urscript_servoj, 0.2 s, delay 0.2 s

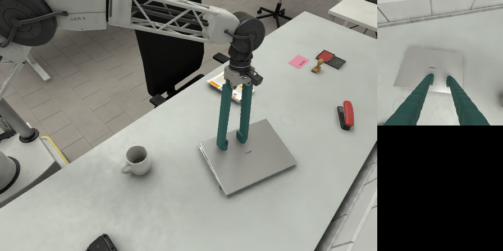R joints -54 41 63 -14 72 78, 741 784 822, 22 -9 -97, -35 -94 1, 60. Torso joints 185. Camera 943 306 1535, -41 45 -79, 70 71 4
servoj([-0.9451, 0.7217, 1.1057, -0.2412, 1.2653, 1.3694])
rq_move(175)
set_torso([0.185])

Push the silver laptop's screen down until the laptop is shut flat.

servoj([-0.9375, 0.7300, 1.1165, -0.2174, 1.2505, 1.3583])
